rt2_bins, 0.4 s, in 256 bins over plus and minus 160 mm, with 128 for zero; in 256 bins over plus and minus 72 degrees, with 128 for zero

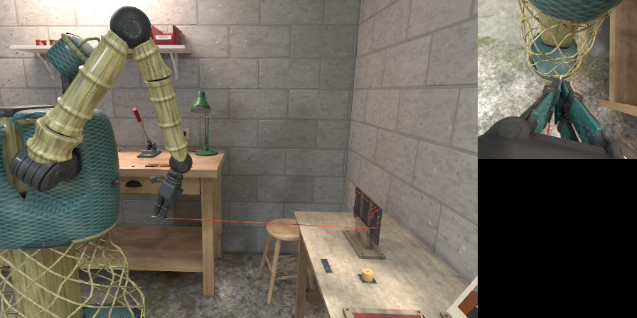R 374 -8 857, -41 6 -91, 16 99 0, 3. Base. Camera 749 -1116 1326, -5 97 -22, 100 6 0

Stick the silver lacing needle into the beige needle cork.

0 128 128 128 128 128 128 255 93 128 128
